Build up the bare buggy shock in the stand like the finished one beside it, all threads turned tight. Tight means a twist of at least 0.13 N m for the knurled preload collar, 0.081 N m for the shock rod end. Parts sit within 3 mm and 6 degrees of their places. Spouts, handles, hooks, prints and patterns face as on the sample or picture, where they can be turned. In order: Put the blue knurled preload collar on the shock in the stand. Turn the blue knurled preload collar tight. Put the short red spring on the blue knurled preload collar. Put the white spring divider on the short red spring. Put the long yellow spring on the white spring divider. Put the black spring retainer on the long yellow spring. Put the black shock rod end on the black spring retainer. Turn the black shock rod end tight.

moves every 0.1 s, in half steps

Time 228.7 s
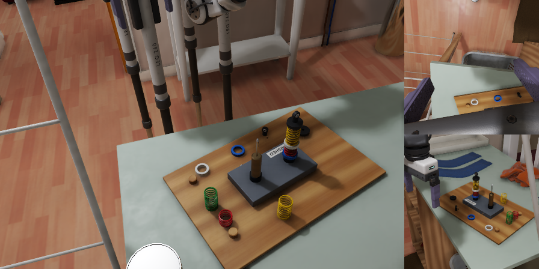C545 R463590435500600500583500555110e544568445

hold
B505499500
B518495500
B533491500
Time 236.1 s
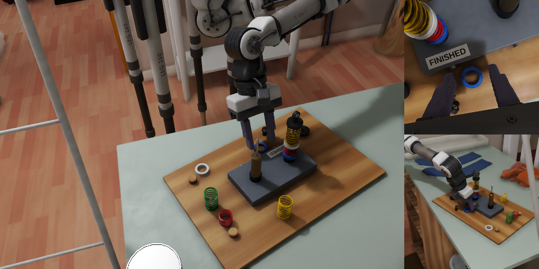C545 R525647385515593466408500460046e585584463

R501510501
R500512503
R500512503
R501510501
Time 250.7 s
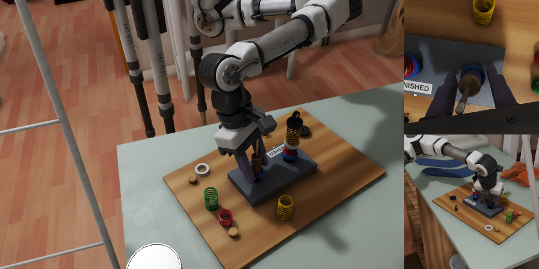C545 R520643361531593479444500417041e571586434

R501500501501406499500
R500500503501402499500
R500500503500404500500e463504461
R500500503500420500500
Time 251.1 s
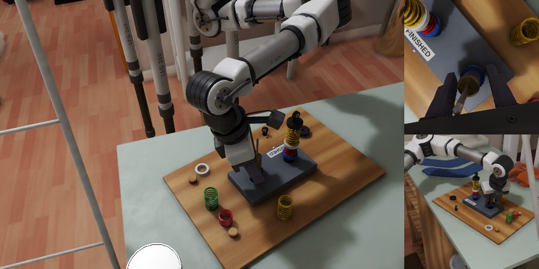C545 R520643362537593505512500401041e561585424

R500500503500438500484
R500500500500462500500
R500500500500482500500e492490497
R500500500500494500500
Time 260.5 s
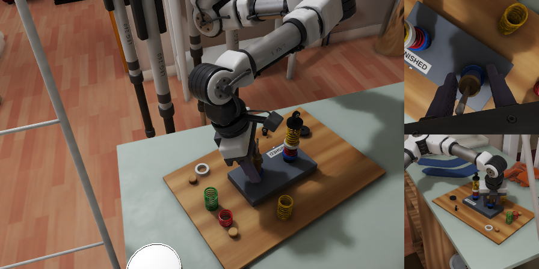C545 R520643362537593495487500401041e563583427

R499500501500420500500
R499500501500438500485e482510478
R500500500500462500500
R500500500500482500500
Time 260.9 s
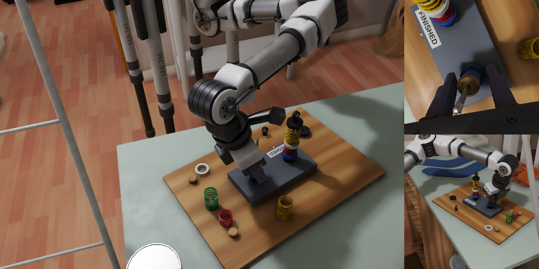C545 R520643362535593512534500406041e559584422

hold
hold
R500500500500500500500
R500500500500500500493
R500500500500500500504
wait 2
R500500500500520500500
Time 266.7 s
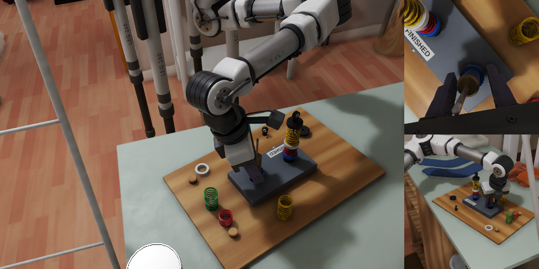C545 R520643362537593505512500401041e561584425

R501502501500438500484
R499500501500462500500
R500500500500482500500
R500500500500494500500
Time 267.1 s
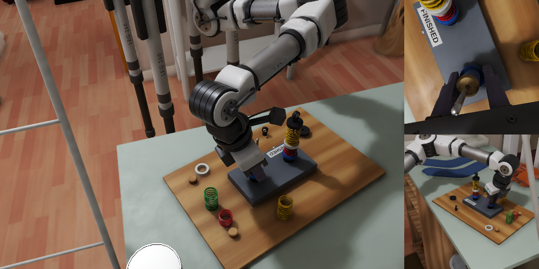C545 R520643362535593514536500407031e558584422

hold
hold
R501500501500500500494
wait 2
R500500500500520500500
R501500499500544500500
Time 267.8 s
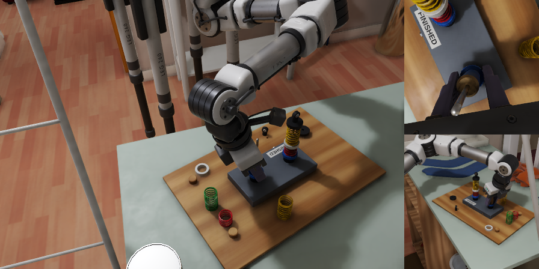C545 R520643362536593510526500404031e559584422

R501500499499566499500
R501500499499580499500
R501500499500590500500e537504536
R500500497500594500500
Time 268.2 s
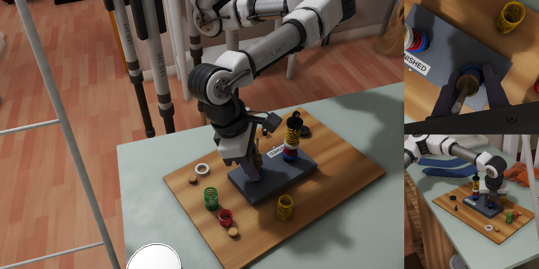C545 R520643361535593487466500406031e564583428

R500500497500596500500
R499500499500594500500
R500500500500580500500
R500500500500562500510
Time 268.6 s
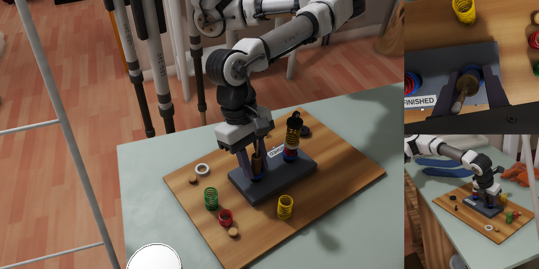C545 R519643361521593469416500445031e574587438

R500500500500538500500
R500500500500516500500
R501500501500486500500
R501500501500460500500
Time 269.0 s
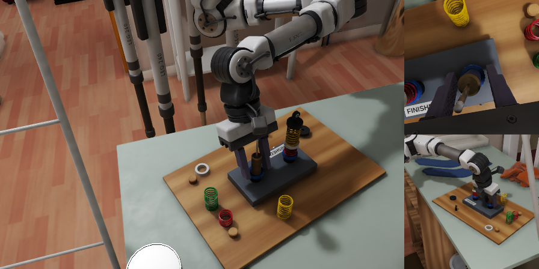C545 R519643361520593468415500448041e576588440

R500500500501436501500
R500500500501420501500
R501500501500410500500e456488451
R503500503500404500500
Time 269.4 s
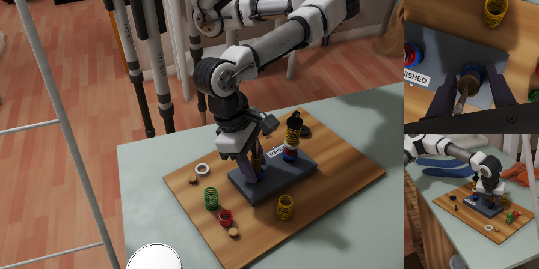C545 R520643361534593485460500408041e568584431

R501500504500402500500
R500500503501406499500
R499500501501420499500
R500500500500438500484
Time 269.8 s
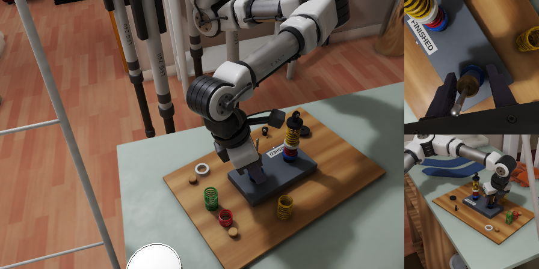C545 R520643362536593509524500403041e560584423

R500500500500462500500
R501500501500482500500
R500500500500494500500
R500500500
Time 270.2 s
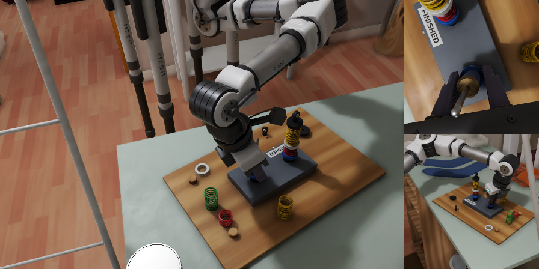C545 R520643362535593514536500407031e558584422

hold
hold
R500500500500500500493
R500500500500500500504
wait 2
R500500500500520500500
R499500499500544500500
R500500497500564500500e521500519
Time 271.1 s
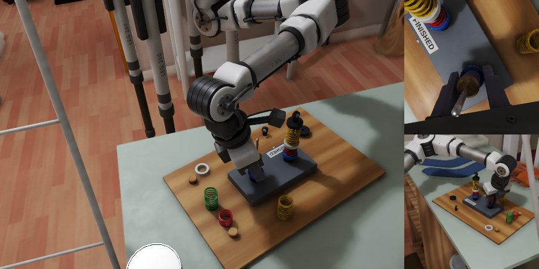C545 R520643362537593506515500401031e559584423

R499500499499580501500
R499500499499590501500
R499500499500594500500
R499500499500596500500
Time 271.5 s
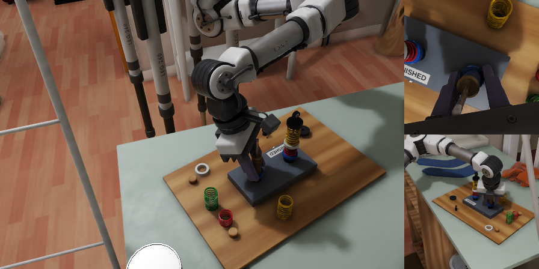C545 R520643361532593481449500414031e567584430

R497500500500594500500
R497500500500580500500
R499500501500562500510
R499500501500540500509
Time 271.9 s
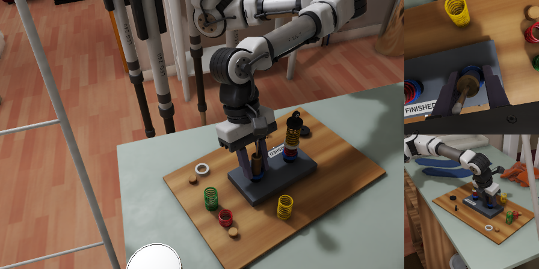C545 R519643361518592466412500453031e575588440

hold
R500500503501486501500
R501500501501458501500
R501502501501436501500
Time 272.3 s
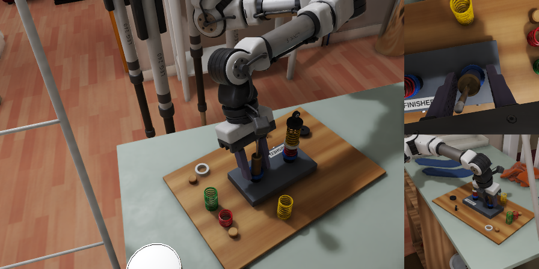C545 R519643361522593470421500439040e575587439

R501500501501420499500e462486454
R501498501501410499500
R501500501500404500500
R501500501500402500500
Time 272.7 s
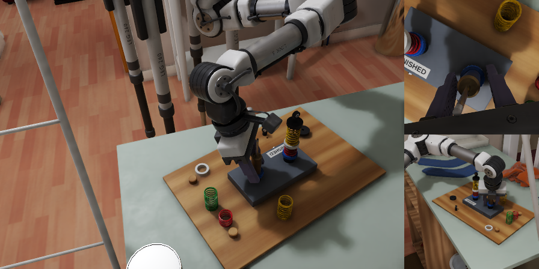C545 R520643361536593492477500403040e566584429

R500500503500406500500
R500500503500420500500
R500500503500438500485
R500500500500460500500
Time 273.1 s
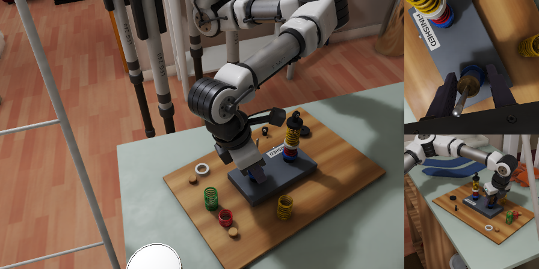C545 R520643362535593512532500405040e559584423

R500500500500482500500
R500500500500494500500
hold
R500500500
hold
R500500500500500500493
R500500500500500500504
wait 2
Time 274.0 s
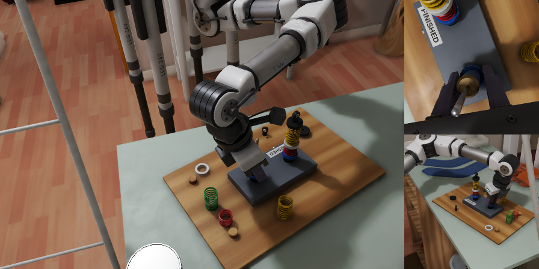C545 R520643362535593513537500407031e558585422

R500500500500522500500
R501500499500544500500
R501500499500564500500
R500500497500580500500
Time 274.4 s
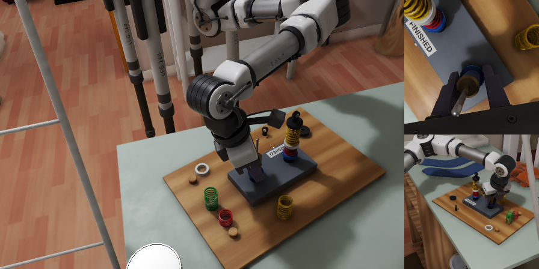C545 R520643362537593503508500400032e561584424

R500500497500590500500
R499500499500594500500
R499500499500596500500
R499500499500594500500
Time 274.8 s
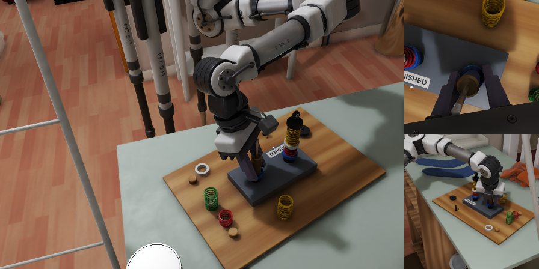C545 R520643361530593478441500419032e569585433

R499500499500580500500
R500500500500562500510
R500500500500538500509
hold
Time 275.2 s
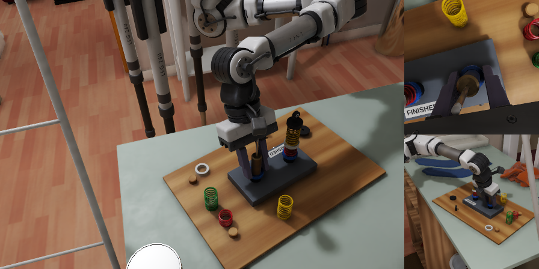C545 R519643361517593467411500455032e576588440

R501500501500486500500e496502493
R501500501500460500500
R500502500501436501500
R501500501501420501500
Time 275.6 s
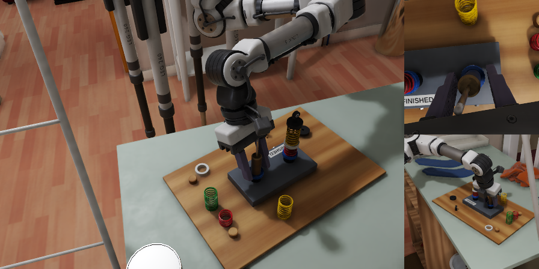C545 R520643361525593472426500433041e573587436

R501500501500410500500
R500500503500404500500
R500500503501402499500
R500500503501406499500e463504461
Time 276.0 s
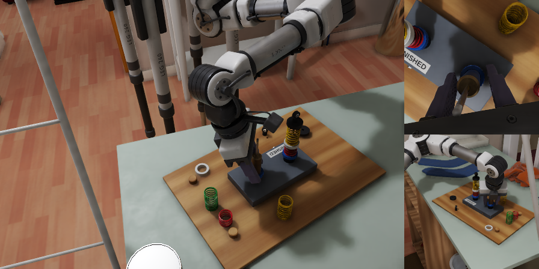C545 R520643361537593495487500401041e563584427

R500500503500420500500
R501500501500438500485
R500498500500462500500
R500500500500482500500
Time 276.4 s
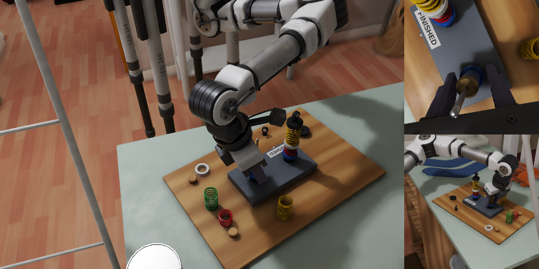C545 R520643362535593513534500406034e559585422

R500500500500494500500
hold
R500500500
R500500500500500500493
R500500500500500500504
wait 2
R500500500500520500500
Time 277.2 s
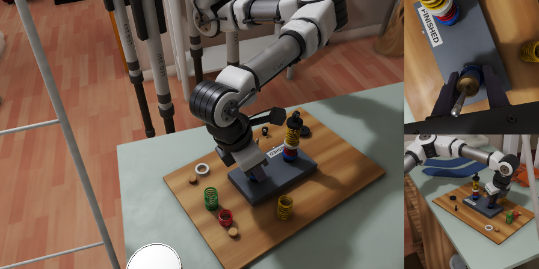C545 R520643362535593514536500407031e558585422

R501500499500544500500
R501502499500564500500
R500502497500580500500
R500502497500590500500
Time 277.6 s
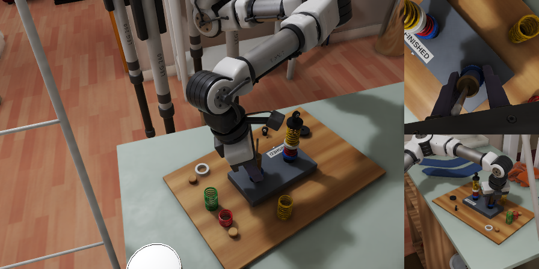C545 R520643361537593497492500400031e562584426

R499502499499594501500
R499502499499596501500
R499502499500594500500
R499500499500580500500
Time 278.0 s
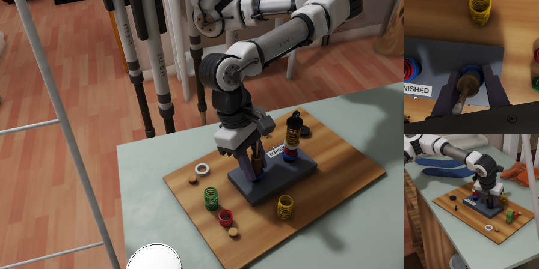C545 R519643361526593473428500430032e572586436

R500500500500562500510
R499500501500538500509
R499500501500516500500
R501500501500486500500
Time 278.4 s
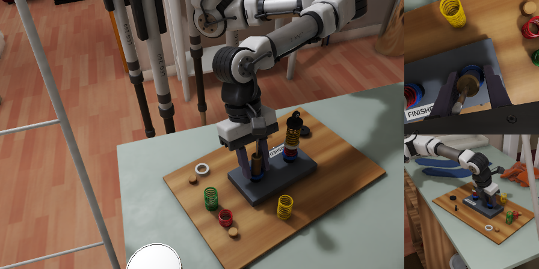C545 R519643361516593466410500456041e576589441

R501500501500460500500
R500502500501436501500e470486462
R501502501501418501500
R501500501501410499500
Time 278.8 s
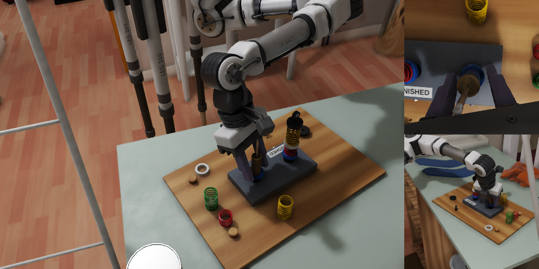C545 R520643361529593477437500422041e571586434

R501498501501406499500
R501498501500402500500
R500500503500404500500e464504462
R500500503500420500500
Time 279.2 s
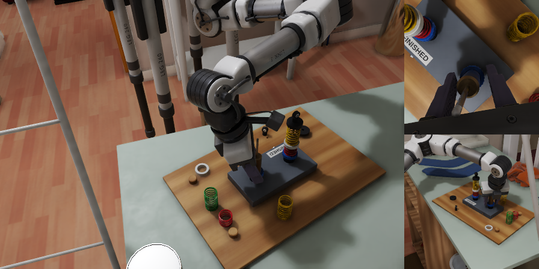C545 R520643362537593502504500400041e561584425

R500500503500438500485
R500500500500462500500
R500500500500482500500
hold
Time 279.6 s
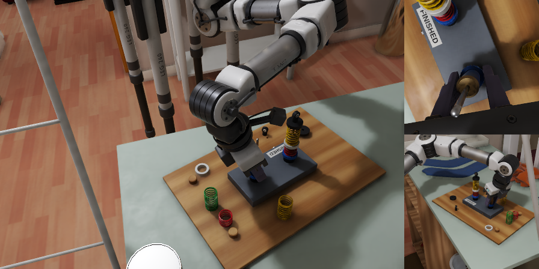C545 R520643362535593513536500407031e559585422

hold
R500500500500500500500
R500500500500500500493
R500500500500500500504
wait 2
R500500500500520500500
R501500499499544499500
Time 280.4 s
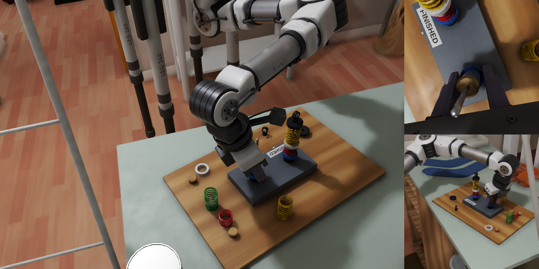C545 R520643362535593512531500405031e559585422

R501500499499564499500
R500500497500580500500
R500500497500590500500
R499502499500594500500
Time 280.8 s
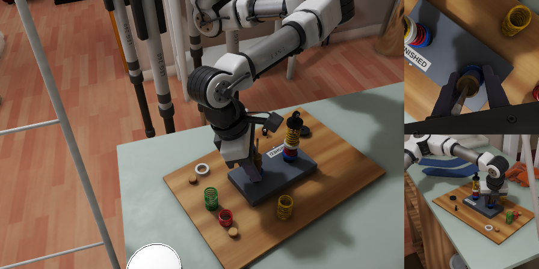C545 R520643361536593491474500403031e564584428

R499502499500596500500
R499500499500594500500
R499500499500580500500
R500500500500562500510
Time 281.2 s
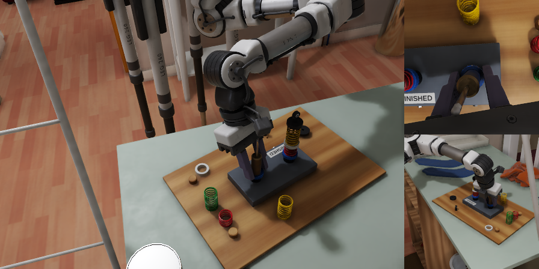C545 R519643361522593470419500441031e574587438

R500500500500538500500
hold
R501500501500486500500e497506491
R501500501500460500500
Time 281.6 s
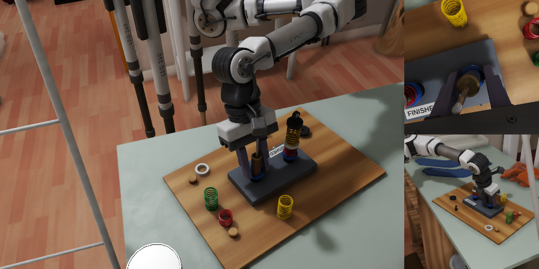C545 R519643361518593467412500452040e576589440

R501500501501436501500
R501500501501420501500
R500500503500410500500
R500500503500406500500
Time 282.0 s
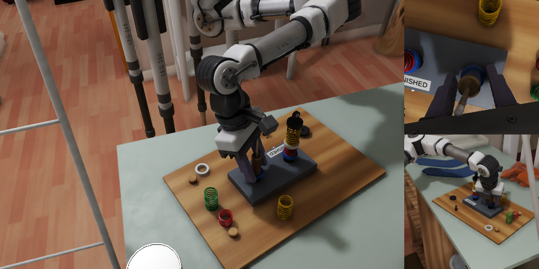C545 R520643361532593482452500412041e568586431

R501500501500404500500
R501500501501406499500
R500500503501418499500
R499500501500436500481
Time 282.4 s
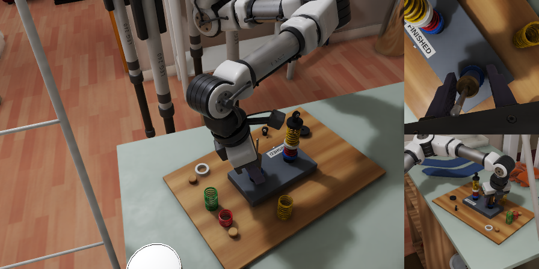C545 R520643362537593507518500402041e560585423

R500500500500462500500
R500500500500482500500
hold
hold
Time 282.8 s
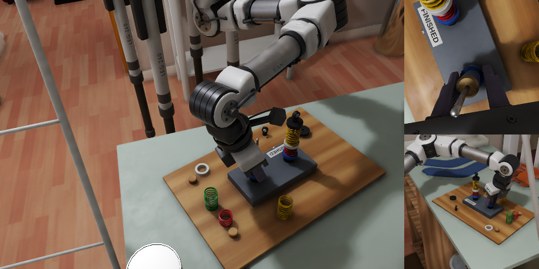C545 R520643362535593514536500407031e558585422

hold
hold
hold
R500500500500522500500
R501500499500546500500
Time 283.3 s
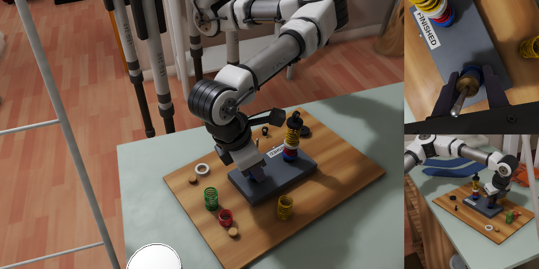C545 R520643362536593510525500403031e559585422

R501500499500570500500
R500500497500590500500e536504532
R500500497499600501500
R499500499499602501500
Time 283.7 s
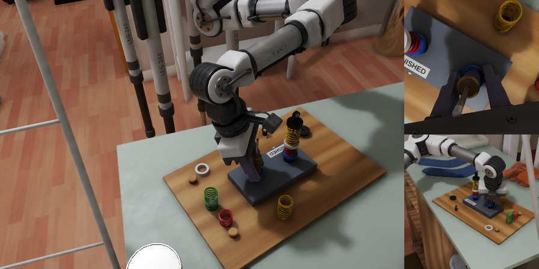C545 R520643361534593485461500408033e566585428

R499500501500484500500
hold
hold
R499500501501498501500
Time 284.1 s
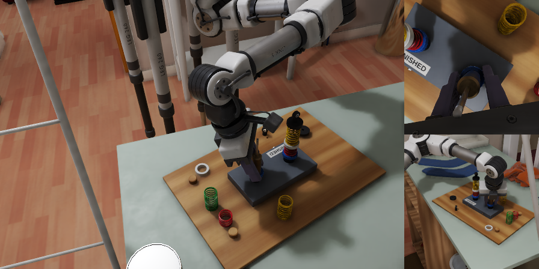C545 R520643361536593491476500403031e565585428

hold
hold
R497500500501508501500
R496502501503518500500
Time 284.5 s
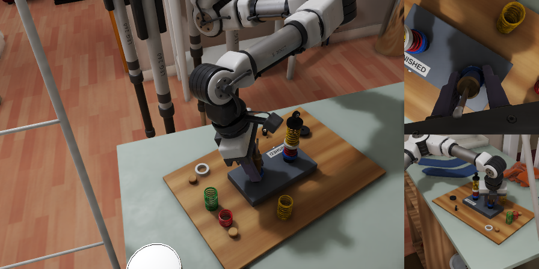C545 R520643361536593489472500404031e565585428

R496502501503522500500
R496502501501524501500
R496502501501524501500
R496502501501524501500
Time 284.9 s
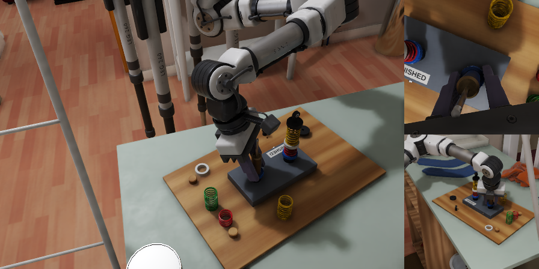C545 R520643361534593484456500410031e567585430

R496502501500524500500
R496500501500524500500
R496500501501524501500
R496502501501524501500
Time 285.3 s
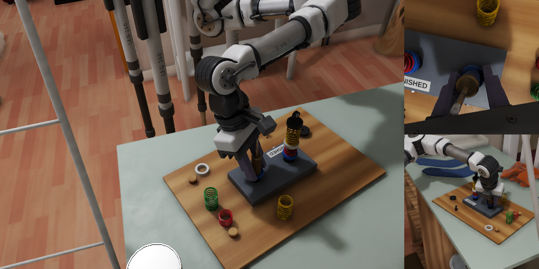C545 R519643361531593478441501419031e569585432

R497500500501524501500
R500500500500492500500
hold
hold
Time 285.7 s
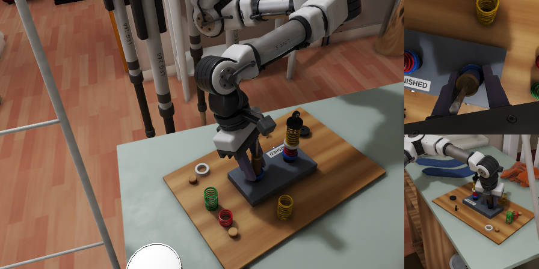C545 R519643361531593479442501418031e569585432

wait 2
R501500499500504500500
R503500497499508501500
R503502497499510501500
R503502497497510500510
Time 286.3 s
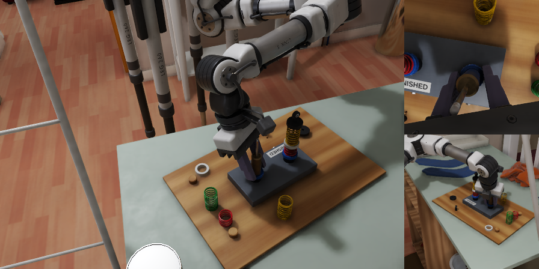C545 R519643361530593478439501421031e570586433

R503502497497508500500
hold
hold
hold
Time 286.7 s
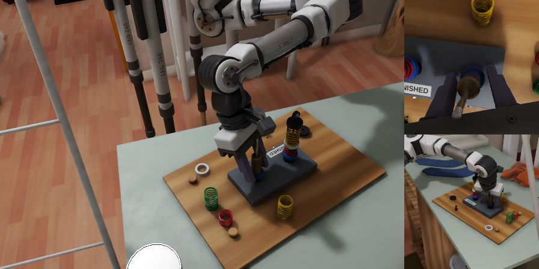C545 R520644361529593476436500423041e571586434

hold
hold
R499478501501502501500
R499454501
R497430500504504504500
